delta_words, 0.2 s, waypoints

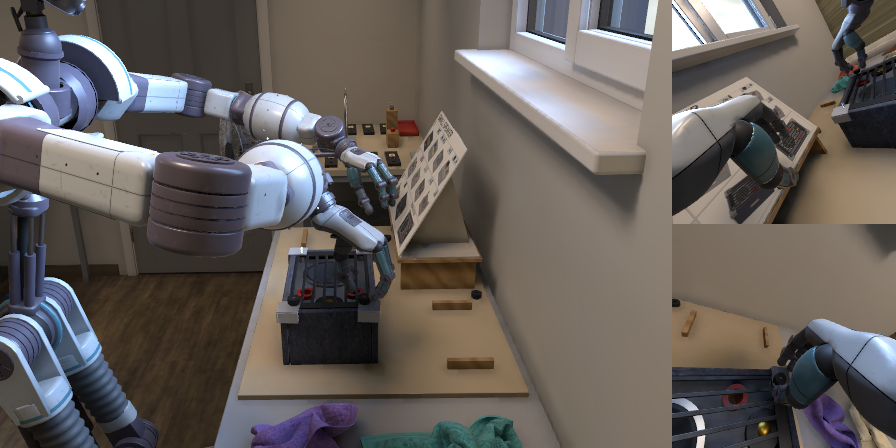R 38 568 1110, 4 100 -2, 87 -4 -49, 37, tips 21 30 153, 33 87 154, 9 87 154. L 93 555 1548, 31 88 -35, -57 47 67, 58, tips 22 -18 153, 34 -97 155, 9 -97 155. Base. Camera 1588, -1 37 93, 100 3 0

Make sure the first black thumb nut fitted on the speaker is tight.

R up 18 tipaway 0 close 1t500500500i500500500m500501500 L right 0 close 1t500500500i500500500 B500500500
